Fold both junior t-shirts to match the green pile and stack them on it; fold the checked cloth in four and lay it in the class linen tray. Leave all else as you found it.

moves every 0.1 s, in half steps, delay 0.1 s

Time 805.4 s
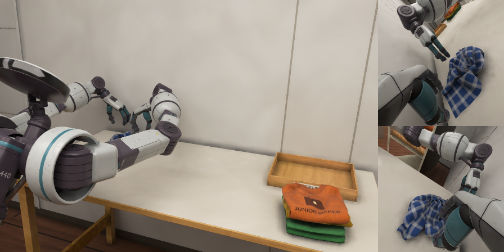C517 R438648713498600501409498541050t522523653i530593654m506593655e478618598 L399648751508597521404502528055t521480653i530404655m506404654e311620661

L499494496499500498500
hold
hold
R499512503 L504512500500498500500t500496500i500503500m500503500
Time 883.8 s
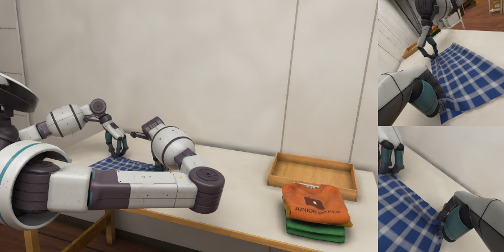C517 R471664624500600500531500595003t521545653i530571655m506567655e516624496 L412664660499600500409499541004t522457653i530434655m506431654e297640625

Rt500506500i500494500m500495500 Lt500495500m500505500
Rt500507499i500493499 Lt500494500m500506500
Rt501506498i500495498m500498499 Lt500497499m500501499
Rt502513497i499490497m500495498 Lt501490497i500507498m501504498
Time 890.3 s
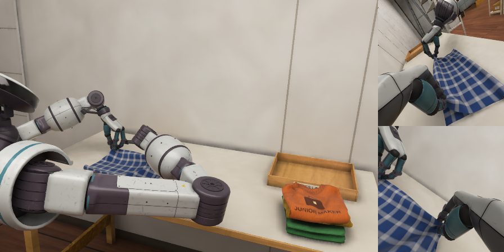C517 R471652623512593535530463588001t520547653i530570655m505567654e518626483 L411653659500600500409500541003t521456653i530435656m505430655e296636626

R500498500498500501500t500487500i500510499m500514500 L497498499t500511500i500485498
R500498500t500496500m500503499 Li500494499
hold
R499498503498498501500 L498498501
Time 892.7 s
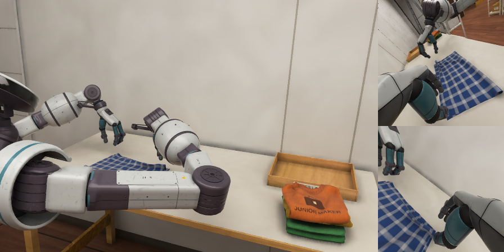C517 R474645622504598517521482596040t521528653i530588655m506588655e519619486 L406646661499600500409499541040t522473653i530412655m505412655e294631627

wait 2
Le494488502
Le484470504
Le481458506
Le481452506
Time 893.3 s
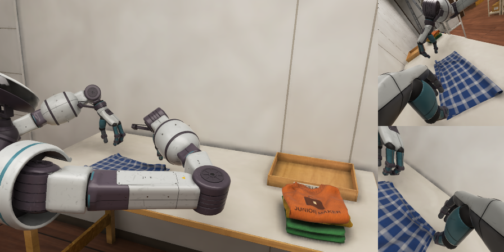C517 R474645622504598517521482596040t521528653i530588655m506588655e519619486 L406646661499600500409499541040t522472653i530412655m505412655e292628627

Le480452504
L500500500e484460502
hold
hold
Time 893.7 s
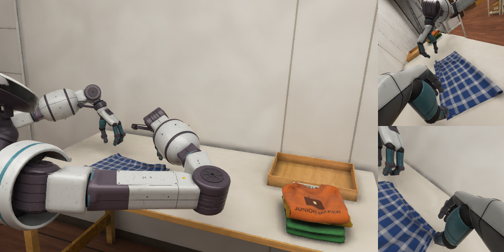C517 R474645622504598517521482596040t521528653i530588655m506588655e519619486 L407646660499600500409499541040t522472653i530412655m505412655e288619628

hold
R499500503500496500500t500499500m500501500 L497500493t500501500i500499500m500499500
R498498505497492499500t500496500i500504500m500504500 L493500483t500504500i500496500m500496500
R497500508496486500500t500492500i500507500m500508500 L491500473t500508500i500492500m500492500
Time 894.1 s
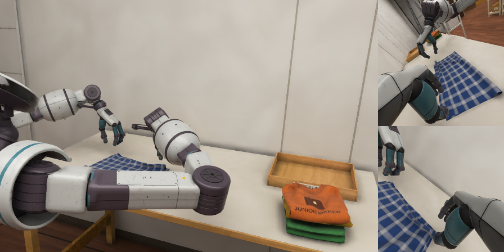C517 R474645622503598517519482597040t521528653i530588655m506589655e519619486 L406646659499600500409499541041t522473653i530411655m505411655e288618628

R495500509496482501500t500490500i500510500m500510500e500492504 L490498465499502498500t500510500i500490500m500490500
R494500511496478501500t500489500i500511500m500511500 L492498458t500511500i500489500m500489500
R492500512496474500500t500492500 L490498454t500508500
R489500515496474500500 L491500452e474498495
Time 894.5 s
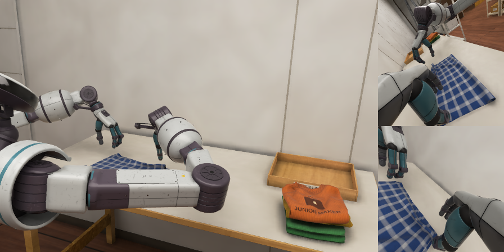C517 R473645624501599514505486599064t521516654i530600655m506601655e518618487 L404646651500600500409500542064t521484653i530399655m505399655e283620627

R487500516496474500500 L494500453
R484500515494472500500i500501500 L495500455
R486502514494474500500 L497502456498502501500
R483502516496474501500 L501500459
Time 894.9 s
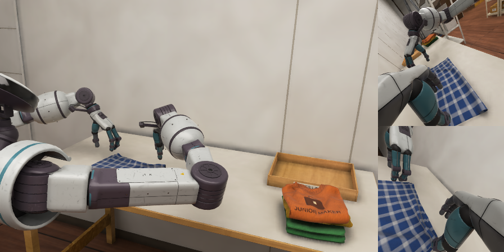C517 R470645627499599510484490598069t521513653i530603655m506603655e517618492 L403646641500600500409500542069t521487653i530397655m505397655e278620626

R483500516496474501500 L503500460
R483500516496474500500 L507500463
R481500516497474499500e491496532 L507500465499502498500
R479502517497474499500 L509500468
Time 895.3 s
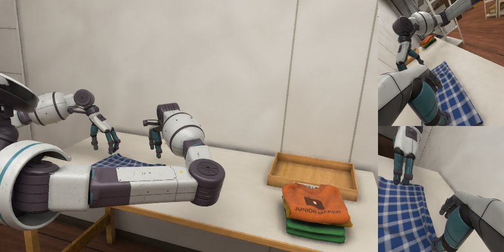C517 R465645630497600507465493593069t521513653i530603655m506603655e516619498 L404646632500600500410500543069t521487653i530397655m505397655e277620625

R478502515497474499500 L510500470
R478504515497474497500 L513500473
R476504516497472497500 L516502476e510494503
R476506516497472499500 L518506475
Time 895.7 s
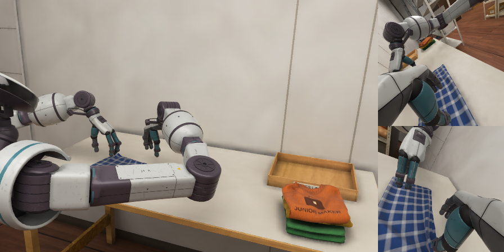C517 R461646634498600505447495585069t521513653i530603655m506603655e513619506 L407646626500600500410500543069t521487653i530397655m505397655e278621626

R474508517497474499500 L520508475
R471512518497474499500 L524514473
R469516519497474499500 L526516474
R467520520497474497500 L529518475
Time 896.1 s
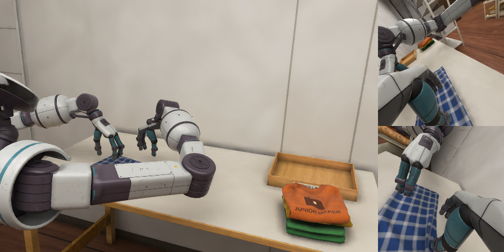C517 R455648637498600503431497572069t521513653i530603655m506603655e510621514 L411648621500600500410500543069t521487653i530397655m505397655e281621626

R465520520497474497500e477502546 L531520475500502500500
R463522519497474499500 L532522477e527504504
R465522520499474498500 L532524478
R466520518499476498500 L531520481
